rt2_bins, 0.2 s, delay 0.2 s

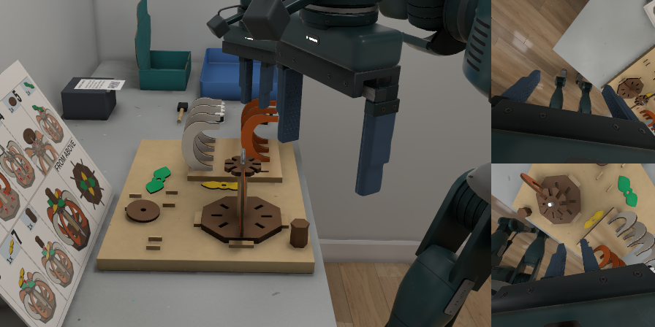R 331 -331 223, 2 0 -100, 41 -91 0, 26. L 512 94 338, 0 0 -100, 0 -100 0, 110. Base. Camera 820 475 563, -45 -77 -44, -87 50 2

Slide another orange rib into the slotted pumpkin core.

0 107 101 113 129 128 63 194 128 128 128 128 128 128 0 128 128 128
